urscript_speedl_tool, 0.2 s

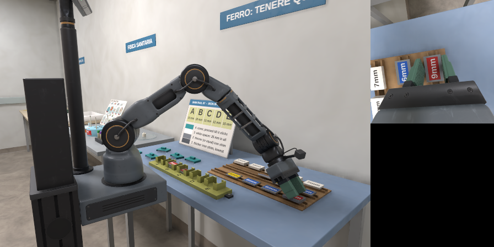R 357 360 742, 39 77 -50, -79 0 -62, 39. Base. Camera 395, 0 17 99, 100 2 0

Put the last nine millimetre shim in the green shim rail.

speedl(in_tool([0.031, 0.009, -0.061, 0.00, 0.00, 0.00]), a=5)
rq_move(178)
set_base([0.000, 0.000, 0.00])
